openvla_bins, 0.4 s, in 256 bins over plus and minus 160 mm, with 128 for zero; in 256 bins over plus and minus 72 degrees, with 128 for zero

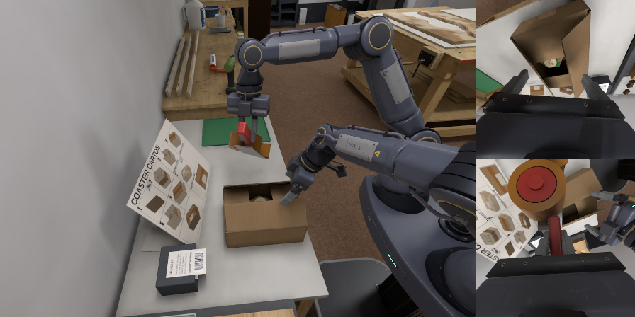R 29 -64 686, 1 86 51, 96 14 -25, 22. L 153 89 735, -35 61 71, -29 65 -70, 110. Base. Camera 1591, -3 -74 -68

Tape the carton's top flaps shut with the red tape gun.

80 137 86 83 92 128 1 127 152 165 128 126 127 196 128 128 128
